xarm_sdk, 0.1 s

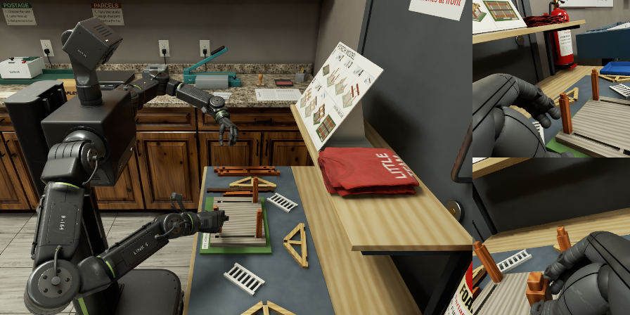R 422 -120 150, 13 85 -52, 99 -12 6, 15, tips 12 24 106, 18 51 106, 3 53 105, -8 34 56, -18 33 50. L 444 256 207, -13 -64 -76, -77 55 -32, 34, tips 12 -16 104, 20 -63 105, 5 -63 105, -8 -33 55, -18 -33 50. Base. Camera 481 -918 812, 0 87 -50, 100 0 0
right.set_servo_cartesian([421.7, -119.6, 150.5, 173.4, -58.6, 88.7])
right.set_gripper_position(162)
right.move_thumb(12.0, 23.9, 105.9)
right.move_index(17.9, 50.8, 106.0)
right.move_middle(3.3, 52.9, 105.2)
right.move_ring(-8.0, 33.6, 55.8)
right.move_little(-18.1, 32.7, 49.8)
left.set_servo_cartesian([443.5, 255.7, 207.0, -156.9, -34.3, -138.7])
left.set_gripper_position(361)
left.move_thumb(12.3, -16.3, 104.2)
left.move_index(20.3, -63.2, 105.1)
left.move_middle(4.9, -63.1, 105.2)
left.move_ring(-8.2, -33.4, 55.4)
left.move_little(-18.3, -32.6, 49.7)
base.move(0.0, 0.0, 0.0)

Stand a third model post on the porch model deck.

right.set_servo_cartesian([421.6, -116.1, 146.3, 173.5, -60.1, 88.6])
right.set_gripper_position(2)
right.move_thumb(13.0, 29.5, 105.1)
right.move_index(17.1, 46.5, 104.7)
right.move_middle(3.3, 52.6, 105.0)
right.move_ring(-8.1, 33.6, 55.2)
right.move_little(-17.7, 33.3, 50.4)
left.set_servo_cartesian([443.5, 255.6, 207.0, -156.9, -34.3, -138.8])
left.set_gripper_position(359)
left.move_thumb(12.0, -15.8, 105.0)
left.move_index(20.7, -63.0, 105.0)
left.move_middle(4.9, -63.2, 105.2)
left.move_ring(-8.5, -33.6, 55.3)
left.move_little(-18.1, -32.6, 49.7)
